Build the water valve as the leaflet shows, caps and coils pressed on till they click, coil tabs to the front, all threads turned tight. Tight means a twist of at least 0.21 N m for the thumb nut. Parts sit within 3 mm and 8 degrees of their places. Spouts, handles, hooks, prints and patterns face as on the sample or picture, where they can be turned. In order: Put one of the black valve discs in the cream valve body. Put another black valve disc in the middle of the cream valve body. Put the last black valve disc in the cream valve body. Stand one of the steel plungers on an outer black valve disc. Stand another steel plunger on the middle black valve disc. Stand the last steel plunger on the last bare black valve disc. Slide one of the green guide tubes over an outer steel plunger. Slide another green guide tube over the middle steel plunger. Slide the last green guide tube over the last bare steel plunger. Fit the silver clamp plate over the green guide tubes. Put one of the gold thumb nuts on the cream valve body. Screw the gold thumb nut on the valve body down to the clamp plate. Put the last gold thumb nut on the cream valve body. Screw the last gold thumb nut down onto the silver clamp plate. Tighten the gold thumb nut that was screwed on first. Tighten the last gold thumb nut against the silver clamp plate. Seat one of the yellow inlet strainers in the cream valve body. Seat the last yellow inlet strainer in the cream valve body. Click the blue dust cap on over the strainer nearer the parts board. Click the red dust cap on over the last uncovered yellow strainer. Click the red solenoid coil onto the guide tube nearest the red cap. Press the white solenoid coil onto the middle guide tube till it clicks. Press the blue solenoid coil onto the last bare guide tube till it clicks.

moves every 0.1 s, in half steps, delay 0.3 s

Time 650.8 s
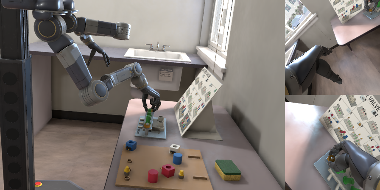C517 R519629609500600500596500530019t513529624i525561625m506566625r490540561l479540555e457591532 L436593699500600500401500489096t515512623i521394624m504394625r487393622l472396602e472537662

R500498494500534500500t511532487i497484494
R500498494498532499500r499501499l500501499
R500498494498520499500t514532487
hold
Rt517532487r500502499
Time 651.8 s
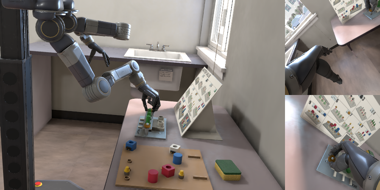C517 R519629610500600500600500492018t507530623i525560625m505566625r490543556l478542551e458589540 L436593699500600500401500489096t515512623i521394624m504394625r487393622l472396602e472537662

R500498496500488500500
hold
hold
R500496496500498500500t509526491i496486495m500488495
R500496494501494498500t503509498i498495499m500496499e504496491
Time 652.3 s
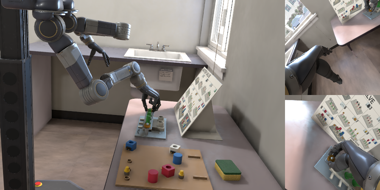C517 R519629609500600500599500516019t514529624i525561625m505565625r490543556l478542551e456591535 L436593698500600500401500489096t515512623i521394624m504394625r487393622l472396602e472537662

R500496494t500499500i500501500m500501500
R500496494500500500500t500498500i500502500m500502500
Rt500497499i500503499m500503499
R500498496t500497500i500503500m500504500
Rt500493500i499509499m501507500r500498504l501498502
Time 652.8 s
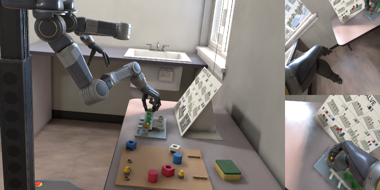C517 R519629609500600500598500519021t514528624i525563626m505565625r490543556l478542551e457590534 L436593699500600500401500489096t515512623i521394624m504394625r487393622l472396602e472537662

Rt500495500i498509499m501504500r500499503l500499503
Rt500497500i498505499r500498507l501498506
Ri499501500r500500504
Ri500499501r500500504l500500503
R496498500t501501500m501501500r500500502l500500502
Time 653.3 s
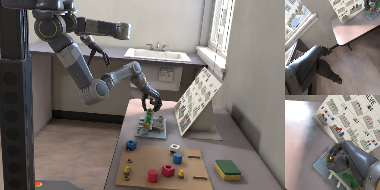C517 R519629608500600500598500519036t514521624i525572625m505572625r490542559l478540553e457590534 L436593699500600500401500489096t515512623i521394624m504394625r487393622l472396602e472537662

Rr500500502l500500502
hold
R499500497r500499501
Rr500499501
R498490495
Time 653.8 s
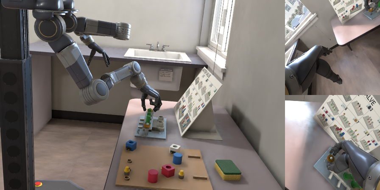C517 R519629609500600500598500519037t515521624i524573626m507573625r490541565l478539559e457590534 L436593699500600500401500489096t515512623i521394624m504394625r487393622l472396602e472537662

R497472490
R496458471t500504500i500494499m500496500
R491454439500502500500
R485464413i500495500m500496500
R482478399t500503500m500496500
R482490393500502500500t500499500i500501500m499500500e437528451
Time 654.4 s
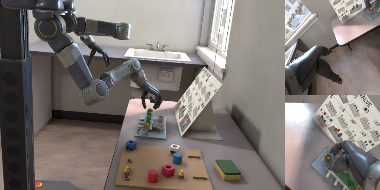C517 R518624606500600500598500519035t515522624i524572626m507572625r490540566l478539559e457590532 L436593699500600500401500489096t515512623i521394624m504394625r487393622l472396602e472537662

R483498391t500505499i499498499m500498499
R482500393t500502500i500499500m500499500
R482500393t500503500i500498500m500498500
R482500393499502502500t501509498i500495499m500495499r500500498l501500498
R482500393t500500501i500501500m500500501r500500501l501500500
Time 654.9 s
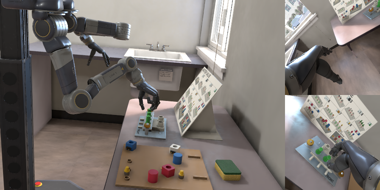C517 R514618579500600501599500517027t515526624i524567625m506568625r490540566l478539559e440598520 L436593698500600500401500489096t515512623i521394624m504394625r487393622l472396602e472537662

R483500391498502499500t500503500i500499500m500499500r499500500
R483500391498502499500t499495501i500503501m500502501r500500501
R482500393
R482500393
R482500393500502500500m500501500
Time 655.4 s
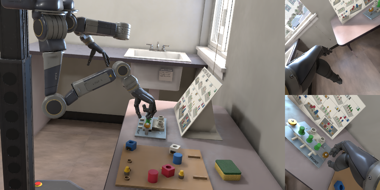C517 R509618549500600501599500516019t516530624i524565625m506565625r490540565l479539559e418603523 L436593698500600500401500489096t515512623i521394624m504394625r487393622l472396602e472537662

R482500393
R482500393
R485500392497502501500e510496467
R483500391e508494460
R482500393500502500500e509494459
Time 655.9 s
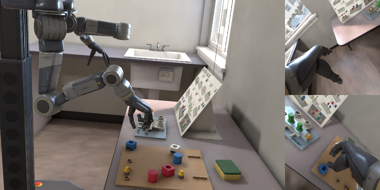C517 R505618520500600501599500514024t515527624i524566625m506566625r490540566l479539559e413604527 L436593698500600500401500489096t515512623i521394624m504394625r487393622l472396602e472537662

R482502395
R482506393500502500500
R484518400
R485534413
R490542436498502499500
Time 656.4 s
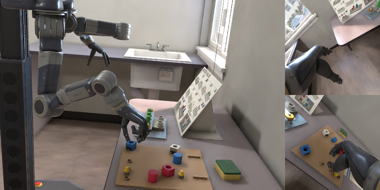C517 R500619490500600501599500513024t515527624i524566625m506566625r490540566l479539559e416602517 L436593698500600500401500489096t515512623i521394624m504394625r487393622l472396602e472537662

R493540467
R495528490
R498512499
hold
hold
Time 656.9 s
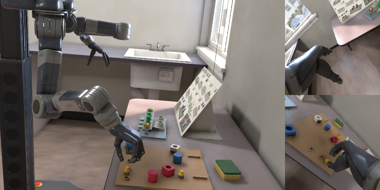C517 R497628470500600501599500512024t515527624i524566625m506566625r490540566l479539559e417601511 L436593698500600500401500489096t515512623i521394624m504394625r487393622l472396602e472537662

hold
R498500499
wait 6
R497508501
R499516502
R499520502
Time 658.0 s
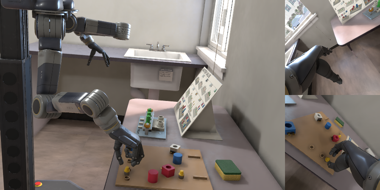C517 R497630470500600500599500511024t515527624i524566625m506566625r490540566l479539559e416601511 L436593698500600500401500489096t515512623i521394624m504394625r487393622l472396602e472537662

R498518499
R498510499
hold
hold
Rt500504500i500495500m500495500
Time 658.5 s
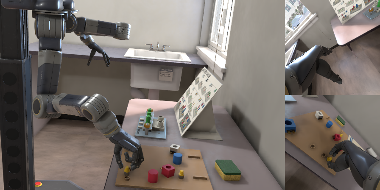C517 R497634470500600500599500511024t515527624i524566625m506566625r490540566l479539559e416601513 L436593698500600500401500489096t515512623i521394624m504394625r487393622l472396602e472537662

hold
Rt500504500i500495500m500495500
Rt500503500i500495500m500495500
Rt500503500i500495500m500495500
Rt500503500i500494500m500495500
Rt500503500i500494500m500495500
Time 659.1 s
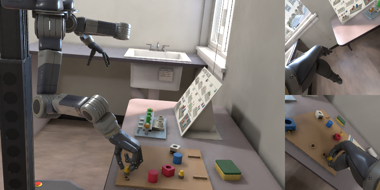C517 R497634470500600500599500511015t515531624i524561625m506562625r490540566l479539559e416601513 L436593698500600500401500489096t515512623i521394624m504394625r487393622l472396602e472537662

Rt500504500i500494500m500495500
Rt499500500i500497500m500499500
Rt501507498i499497498m500497498
Rt502515495i498494497m499494496r500500497l500500498
Rt502519493i498492496m499492495
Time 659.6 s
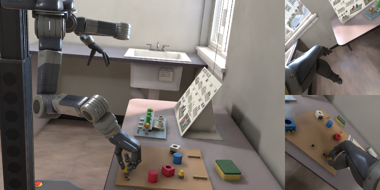C517 R497634470500600500599500511006t515534625i524554626m506555626r490540566l479539559e416601513 L436593698500600500401500489096t515512623i521394624m504394625r487393622l472396602e472537662

Rr500500497l501500497
Ri498491497m500491496r500500497
Rl501500498
Rr500500497l500500498
hold
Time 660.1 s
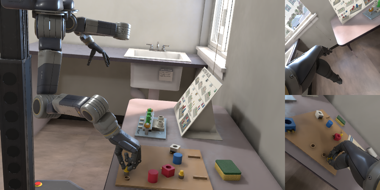C517 R497634470500600500599500511002t515537624i524552625m506554625r490540563l479539557e416601513 L436593698500600500401500489096t515512623i521394624m504394625r487393622l472396602e472537662

R499490504m499490495r500501497l500500498
R501474509
R507460526500498500500r500501498l500501498
R516452555500496500500
R524456579500494500500
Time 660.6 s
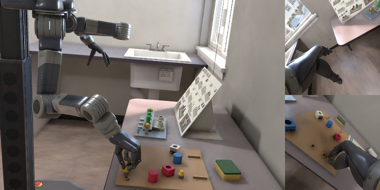C517 R497633470500600500599500511002t515537624i524552626m507555625r490540559l479540554e416601513 L436593698500600500401500489096t515512623i521394624m504394625r487393622l472396602e472537662

R529466594500494500500i497492496r499501499l500501499e500502511
R531476599502496501500
R529484600502496501500
R531490601500496500500r500502499
R531494601500496500500
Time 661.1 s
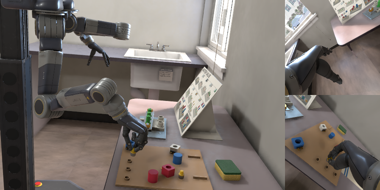C517 R503622487500600500599500515002t515537624i524552625m506555625r490541557l478541552e417602515 L436593698500600500401500489096t515512623i521394624m504394625r487393622l472396602e472537662

R531496601501496498500
R531498601501496498500
R532500602
R531500601500498500500
R531498601e541490481
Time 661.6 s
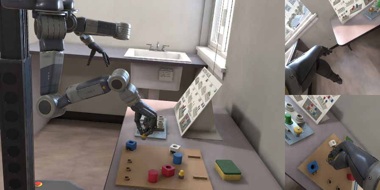C517 R512620515500600500598500519002t515537624i523552625m506555625r490543556l478541551e419602518 L436593698500600500401500489096t515512623i521394624m504394625r487393622l472396602e472537662

R531500601501496498500
R531500601
R531500601502498501500
R529500599502496501500
R529502594501496498500
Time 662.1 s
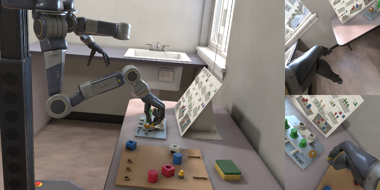C517 R521620543500600500598500522002t515537624i523552625m506555625r490543556l478541551e429600515 L436593698500600500401500489096t515512623i521394624m504394625r487393622l472396602e472537662

R524504577501496498500
R515504552501496498500
R507502528501496498500
R503500510
Rt501511496i499493498m500496498
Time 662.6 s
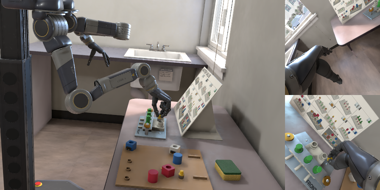C517 R530621569499600500597501525002t516537624i523552625m506555625r490543556l478541551e446595517 L436593699500600500401500489096t515512623i521394624m504394625r487393622l472396602e472537662

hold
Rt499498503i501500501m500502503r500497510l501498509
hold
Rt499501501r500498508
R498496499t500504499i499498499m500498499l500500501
